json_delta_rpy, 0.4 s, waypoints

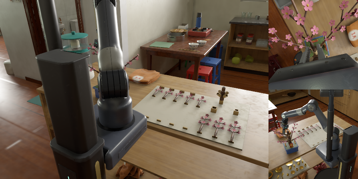R 467 396 1038, 4 25 -97, 98 -18 0, 25. Base. Camera -543 -474 1449, 76 48 -44, 52 -85 -3

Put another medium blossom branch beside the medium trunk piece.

{"arm": {"position": {"x": -3.9, "y": -35.6, "z": 49.7}, "rotation": {"roll": -1.2, "pitch": -0.1, "yaw": -1.9}}, "base": {"forward": 0.1, "left": 0.1, "turn_left": 0.0}}
